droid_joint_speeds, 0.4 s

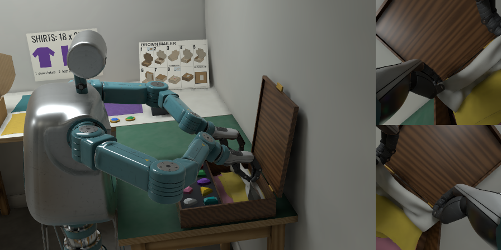R joints 92 59 -93 118 27 -67 81, 580 -262 120, 32 -4 -95, 94 -10 32, 0, tips 16 44 122, 21 56 124, 4 55 123. L joints 91 4 -93 85 23 -76 86, 607 -74 113, 36 -4 -93, -93 10 -36, 0, tips 17 -45 122, 20 -59 125, 4 -53 123. Torso joints 270. Base. Camera 73 -1451 899, 22 88 -41, 96 -27 -5

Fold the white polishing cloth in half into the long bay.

[-0.03, 0.02, -0.01, 0.05, 0.25, -0.06, -0.07, 1.00, 0.000, 0.000, 0.000, 0.000, 0.000, 0.000, 0.000, 0.000, 0.000, -0.06, 0.02, 0.01, 0.11, 0.11, -0.10, -0.02, 1.00, 0.000, 0.000, 0.000, 0.000, 0.000, 0.000, 0.000, 0.000, 0.000, 0.000, 0.000, 0.000, 0.000]
